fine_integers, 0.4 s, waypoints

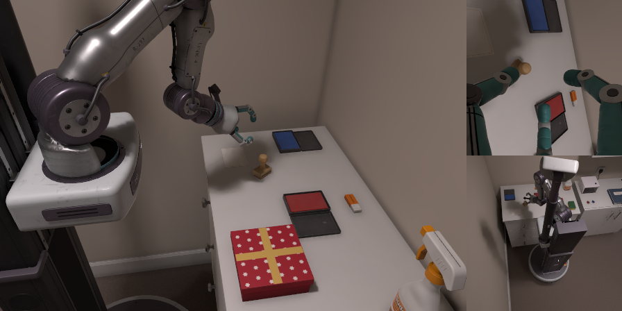R 401 208 980, 67 41 -62, 69 -64 33, 49, tips 0 -35 123, 25 15 122, -25 15 122. Camera 251 -542 1456, 12 80 -59, 99 -15 0
40120,20821,97959,-24573,-13056,-13514,4911,0,-3532,12291,2528,1460,12201,-2533,1463,12201

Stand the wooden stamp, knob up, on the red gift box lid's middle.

40719,21147,89617,-24080,-14193,-14148,5326,0,-3332,12291,2928,1660,12301,-2933,1663,12301
